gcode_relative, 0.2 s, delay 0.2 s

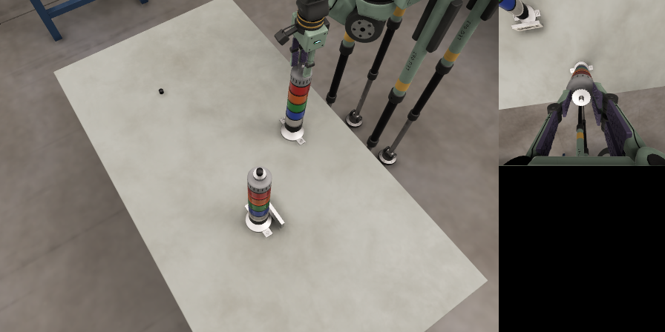R 517 64 328, 0 0 -100, -16 -99 0, 36. Base. Camera 1010 578 1117, -24 -38 -89, -84 55 -1

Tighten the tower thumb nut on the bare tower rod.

G91 G1 X0.0 Y0.0 Z0.0 A0.0 B0.0 C23.0 S36.2
